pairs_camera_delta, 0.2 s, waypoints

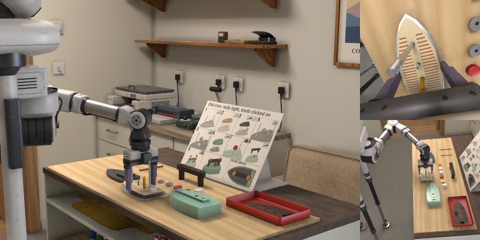R -132 216 1890, 0 99 16, 80 -10 59, 88. Base. Camera 580, 0 -99 -17

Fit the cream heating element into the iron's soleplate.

position x=+0 y=+8 z=+2 grip=-8 | base forward=+0 left=+0 turn_left=+0.0
